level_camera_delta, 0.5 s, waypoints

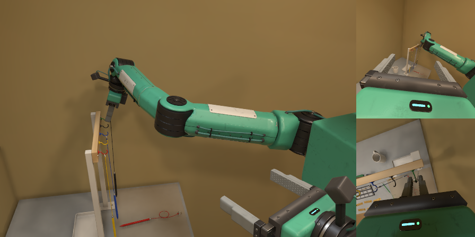R -272 583 1139, -34 94 -3, -6 1 100, 16. L 123 354 425, -60 7 80, 80 1 60, 110. Camera 1895, 0 46 89, 100 0 0

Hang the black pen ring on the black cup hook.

R518483491500497500493 L500500500500500500500
